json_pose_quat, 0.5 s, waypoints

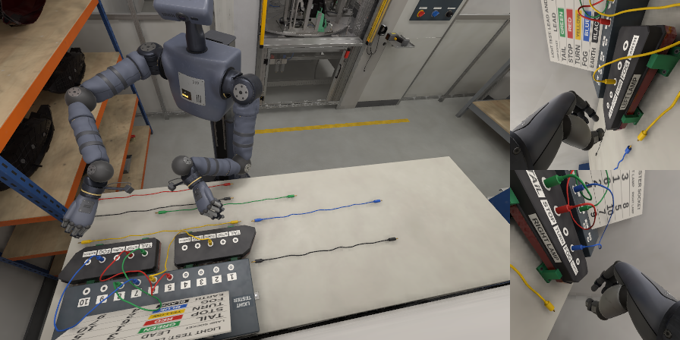R 740 -72 133, 49 -44 -75, 77 62 14, 7, tips 15 31 124, 15 62 125, 7 43 74, -10 41 66, -22 39 60. L 463 323 133, -27 67 -69, -86 -49 -15, 6, tips 15 -31 124, 15 -62 125, 7 -44 75, -10 -40 66, -21 -39 59. Base. Camera 780 558 908, -57 -21 -79, -42 90 6
{"right": {"position": [0.740, -0.072, 0.133], "rotation": [0.339, 0.425, 0.835, -0.089], "gripper": 0.007, "thumb": [0.015, 0.031, 0.124], "index": [0.015, 0.062, 0.125], "middle": [0.007, 0.043, 0.074], "ring": [-0.010, 0.041, 0.066], "little": [-0.022, 0.039, 0.060]}, "left": {"position": [0.463, 0.323, 0.133], "rotation": [0.253, -0.810, 0.435, 0.302], "gripper": 0.006, "thumb": [0.015, -0.031, 0.124], "index": [0.015, -0.062, 0.125], "middle": [0.007, -0.044, 0.075], "ring": [-0.010, -0.040, 0.066], "little": [-0.021, -0.039, 0.059]}, "base": [0.000, 0.000, 0.000]}

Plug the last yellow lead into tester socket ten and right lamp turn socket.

{"right": {"position": [0.744, -0.099, 0.087], "rotation": [0.425, 0.339, 0.826, -0.150], "middle": [0.006, 0.044, 0.073], "little": [-0.021, 0.039, 0.059]}, "left": {"position": [0.432, 0.347, 0.086], "rotation": [0.262, -0.750, 0.485, 0.366], "thumb": [0.015, -0.032, 0.124]}}
